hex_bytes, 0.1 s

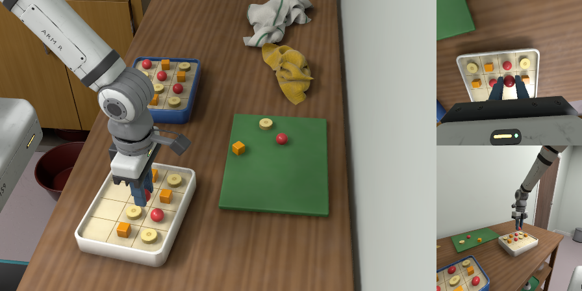R -160 735 694, 0 100 0, -26 0 -97, 25. Base. Camera 840, -2 67 74, 100 3 0

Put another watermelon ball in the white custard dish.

71A888812800800800C97800800800
